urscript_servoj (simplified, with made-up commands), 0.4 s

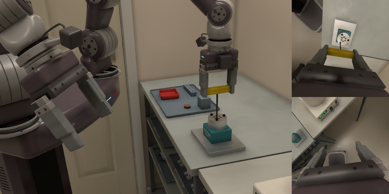R joints 27 -19 7 144 39 30 118, 321 -245 280, 47 11 -87, 8 -99 -8, 94. L joints 2 15 26 93 0 47 -55, 447 204 184, -1 0 -100, 79 61 -1, 75. Torso joints 697. Base. Camera 601 -594 503, -41 83 -38, 91 41 -7
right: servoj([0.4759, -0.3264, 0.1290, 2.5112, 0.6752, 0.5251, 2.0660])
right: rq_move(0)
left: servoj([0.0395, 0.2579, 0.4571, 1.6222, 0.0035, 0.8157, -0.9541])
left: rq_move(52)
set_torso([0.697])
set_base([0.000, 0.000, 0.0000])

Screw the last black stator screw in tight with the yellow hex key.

left: servoj([0.0403, 0.2695, 0.4542, 1.6084, 0.0007, 0.8226, -1.9021])
left: rq_move(79)
